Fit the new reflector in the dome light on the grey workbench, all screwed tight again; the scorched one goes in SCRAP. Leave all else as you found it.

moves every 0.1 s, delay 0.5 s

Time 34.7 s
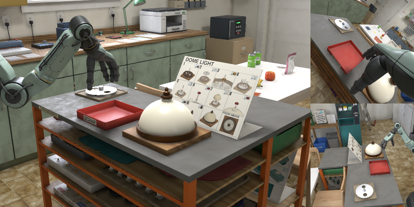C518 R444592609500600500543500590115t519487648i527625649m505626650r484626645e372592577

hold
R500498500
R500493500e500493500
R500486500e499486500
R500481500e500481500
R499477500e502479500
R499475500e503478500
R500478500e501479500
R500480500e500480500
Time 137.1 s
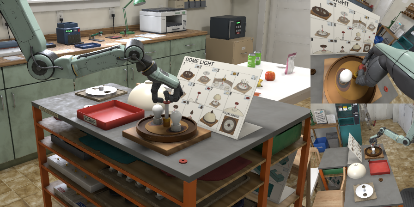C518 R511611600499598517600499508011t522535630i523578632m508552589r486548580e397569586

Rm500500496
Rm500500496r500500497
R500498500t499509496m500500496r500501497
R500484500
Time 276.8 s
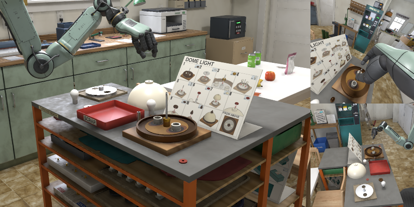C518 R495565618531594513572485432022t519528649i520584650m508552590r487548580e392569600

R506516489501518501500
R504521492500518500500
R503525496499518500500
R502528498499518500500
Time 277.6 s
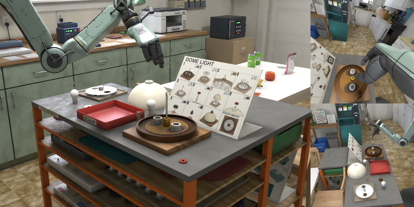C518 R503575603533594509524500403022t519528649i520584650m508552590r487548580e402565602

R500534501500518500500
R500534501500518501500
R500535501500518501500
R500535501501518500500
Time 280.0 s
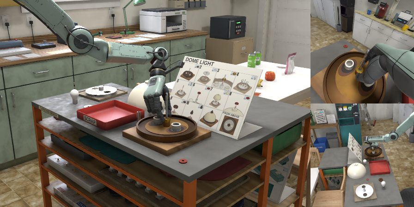C518 R510626599529594483451500413022t519528649i520584650m508552590r487548580e428548611

Rt500506500i501490500
Rt500500499i500495500
Rt500501500i500499500
Rt501510497i501492497m500500498r500500499
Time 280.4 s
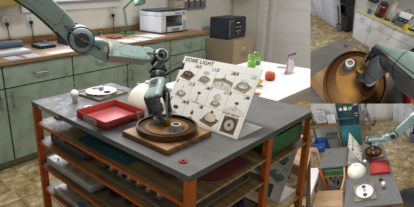C518 R510626599530594484451500413019t519530649i520583650m508552590r487548580e427548610

Rt502519495i503484495m500499496r500500496
Rt502525493i503479493
Rt502523493m500500496r500500496
Rt502523493i503479493m500500496r500500497
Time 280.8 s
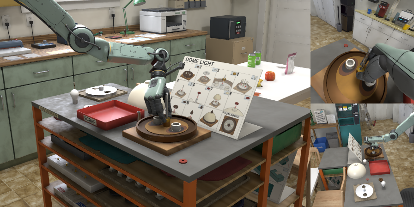C518 R510626599530594483451500413014t519532649i521577650m508552590r487548580e427548610

Rm500500496r500500497
Rm500500496r500500497
R500500500500499500500m500500496r500501497
R500500499500491500500
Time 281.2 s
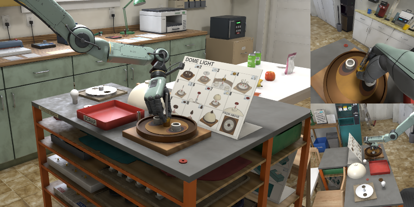C518 R510626599530594483451500413010t520535648i521576650m508552585r487549575e427548610

R499500499500482500500m500500496r500501497
R499500498500477499500
R499500498500474499500
R499500497500472500500m500502498r500501498
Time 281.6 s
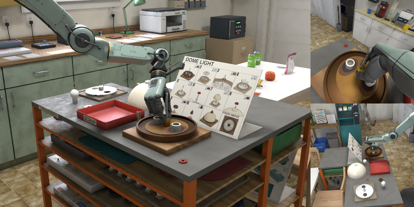C518 R510626599530594484451500413010t520535648i521576650m508552581r487549572e427548610

R500500497500471500500
R500500497500470499500
R500500497500470499500
R500500497500471499500
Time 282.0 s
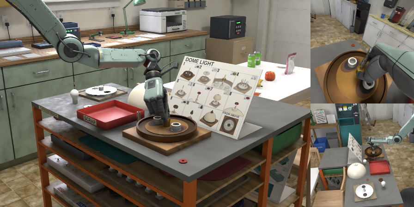C518 R510626599533594494482500402010t519535648i521576650m508552577r487550569e413560605

R501500497500471499500
R501499498500471499500
R501499498501473499500
R501500498501474499500
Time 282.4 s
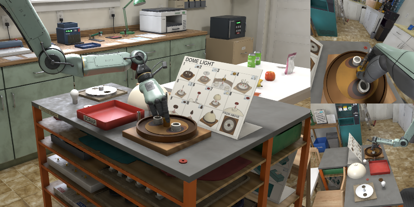C518 R510626599532594509527501404011t520535648i521576650m508554576r487551568e398568598

R501500498500475499500
R501499498500476499500
R502499499501476499500
R502499499501477500500
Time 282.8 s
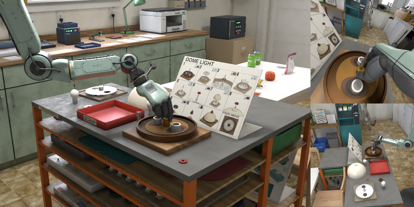C518 R511626599525594522565501424011t520535648i521576650m508554576r487551568e388571592

R502499499501477500500
R502499499501476500500
R502499499501475500500
R502499500500475500500
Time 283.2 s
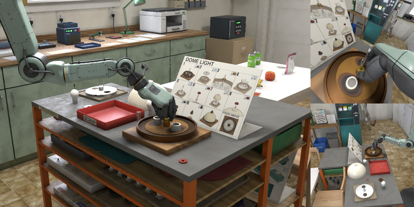C518 R511626598514594531591500458011t520535648i521576650m508554576r487551568e387572588

R502499500500474500500
R502499500501472500500
R502500500501471500500
R502499500501471500500
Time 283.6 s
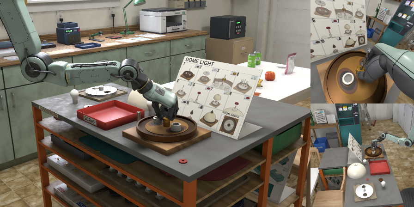C518 R511626598503594534599500489011t519535648i521576650m508554576r487551568e393570585

R502499501501471501500
R502499501500472501500
R502499501500475500500
R501499501500478500500t501518495i503482494r500501500
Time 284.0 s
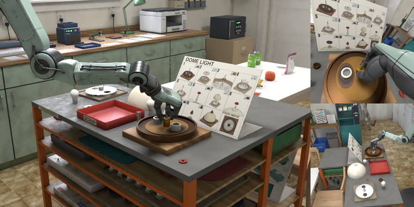C518 R511626598490594532595500531011t519535648i521576650m508554576r487551568e406565580

R501499501500486500500t500507498i501493498
Rt500499500i500501500r500499500
Rr500499500
Ri500501500
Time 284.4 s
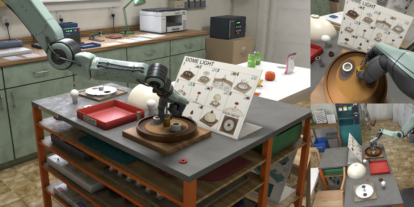C518 R512626599476594525571500570011t520535648i521576650m508554576r487551568e423554576

Rt500500499i500501500
R500500500t500498500i500502500
Rt500494500i499507500m500499503r500499503
Rt500493500i499506500m500499507r500499506
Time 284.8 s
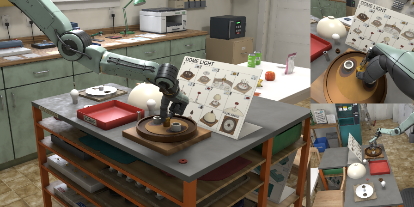C518 R512626599474594523565500576014t520533649i521578650m508554576r487550568e429549575

Rt500496500m500500508r500499506
Rt500499500m500500507r500499507
Rm500500503r500499506
Rm499500503r500499505
Rm499500503r500500503
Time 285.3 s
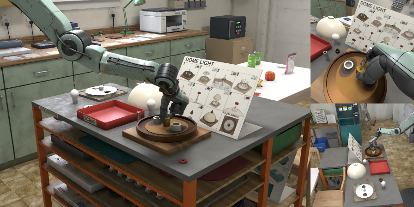C518 R512626599474594523565500576021t519528648i520584650m508553578r487549570e429549575

hold
Rm500500503
hold
R500500500500501500500m500500502
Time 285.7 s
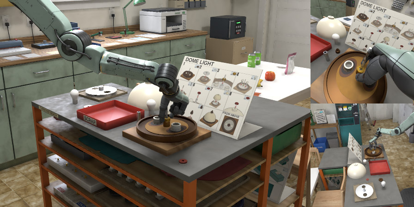C518 R512626599474594523565500576023t519527648i520585650m508553585r487548578e429549575

R500500500500509500500
R499500499500517500500
R497500499500522500500
R497500499500526500500
R498500499500529500500
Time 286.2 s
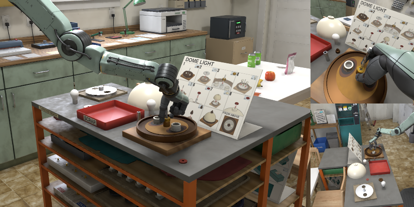C518 R512626599474594523566500575023t519527648i520585650m508553589r487548579e429549575

R498500500500529500500
R498500500500529500500
R498500500500529500500
R498501500500527499500
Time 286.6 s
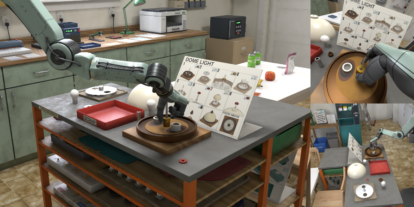C518 R511626598484594531589500545023t519527648i520585650m508553589r487548579e414560578

R498501500499525499500
R498500500499525500500
R498500501500524500500
R498501501500523500500
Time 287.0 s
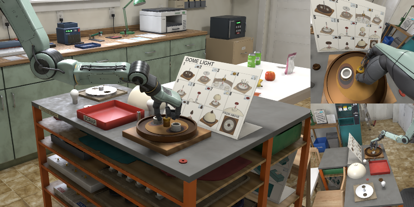C518 R511625598497594535600501507023t519527648i520585650m508553589r487548579e398568583

R499501501499523500500
R499500501499523500500
R499500502499523500500
R499501502499524501500
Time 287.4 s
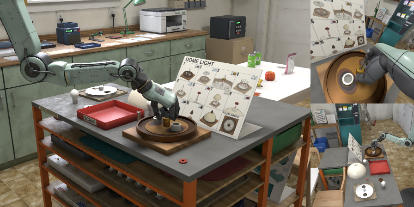C518 R511625598512594533593500465023t519527648i520585650m508553589r487548579e389571587

R499501502500525501500
R499501502500526500500
R499500502499528500500
R499500502499529501500
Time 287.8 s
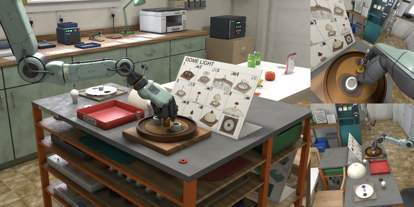C518 R511625598522594527578500437023t519527648i520585650m508553589r487548579e386572590

R499501503500529501500
R500501503500529501500
R500500503500529502500
R500500503500529502500
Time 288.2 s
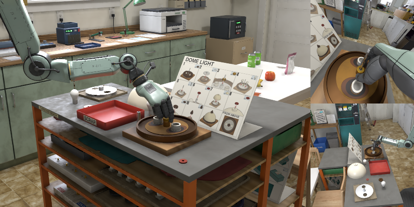C518 R510625598531594516546500411023t519527648i520585650m508553589r487548579e391570594

R500500503500529502500
R500500503500528502500t500503500i500496500
R501500502500525502500t500507500i501492500
R501500502500522502500t500510500i501490500
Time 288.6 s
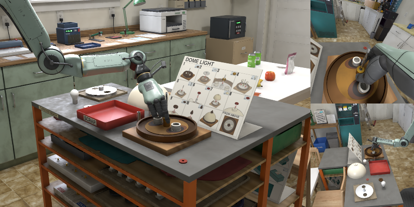C518 R510625599535594502503501400023t519527648i520585650m508553589r487548579e404565601

R500499501500514501500t500510500i501494500
Rt500498500i500495500
Rt501503499i501494498
Rt501508498i501489497m500500496r500500497
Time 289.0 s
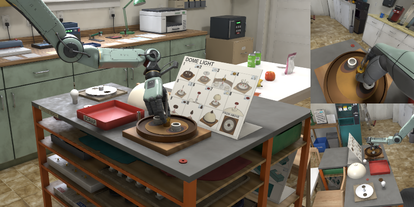C518 R510626599532594486458500409016t520531648i520580650m508553589r487548579e421554608

R500500500501493501500t502515496i502487496r500500496
R500500499500483501500
R499499499500478500500t501516496i502486496m500500496r500500497
R498499498500475499500t501515496r500500497
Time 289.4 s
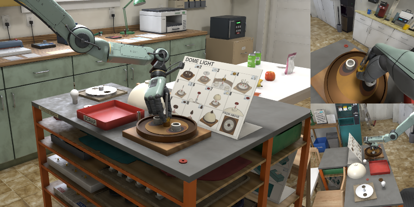C518 R510626599530594483451500413014t519532649i521576650m508553589r487548579e427548610

R499500497500472499500m500500496r500500497
R500499497500471499500m500500496r500501497
R500499498500471499500t500514496r500501497
R500499497500471499500m500500497r500501497
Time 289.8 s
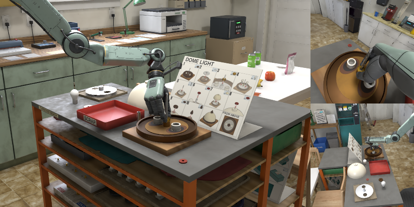C518 R510626599532594490470500405012t520534648i521576650m508553585r487548575e418556607

R500499497500471499500t500515496m500500497r500501497
R500499498500471499500
R501499498500471499500m500501497r500501498
R501499498501472499500
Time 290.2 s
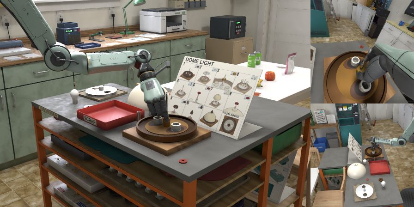C518 R510626599533594505513500401012t520534649i521576650m508553580r487549571e402566600

R501499498501473499500
R501499498501474499500
R501499498500476499500
R501499499500477499500
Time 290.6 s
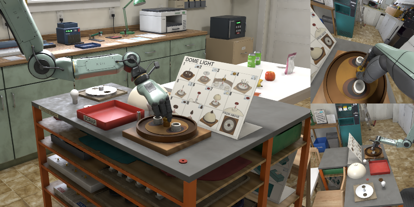C518 R511626598527594520559500419012t520534648i521576650m508554576r487551568e390570593

R501499499501477500500
R502499499501476500500
R502499499501476500500
R502499499501476500500
